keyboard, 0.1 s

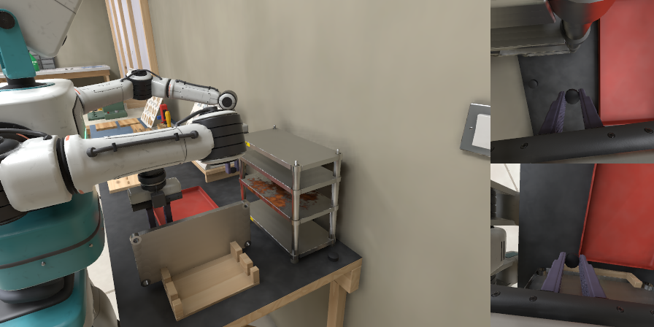R -255 500 686, 0 100 0, 88 0 47, 28. L -69 442 1020, -1 100 0, -85 0 -53, 28. Base. Camera 582, -2 38 92, 100 5 0

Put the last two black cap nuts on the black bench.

R> a5 f15 s6 x28 L> f23 s6 e1 x28
